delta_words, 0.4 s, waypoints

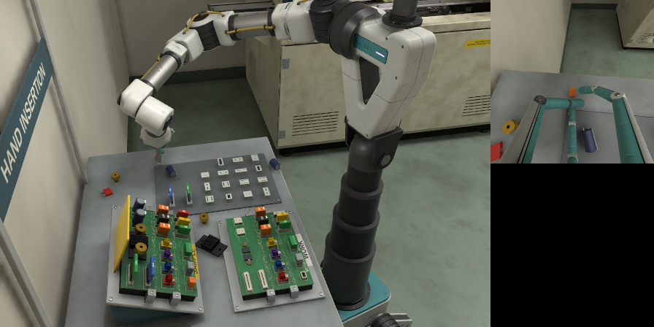R -290 849 1164, -19 80 58, 93 33 -15, 30, tips 0 21 185, 19 11 200, -19 11 200. Base. Camera 892, 0 61 79, 100 1 0

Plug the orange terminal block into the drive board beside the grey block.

R right 1 up 2 near 2 tipaway 3 cw 21 tipleft 20 open 1t500500500i500500500m501500500 B500500500
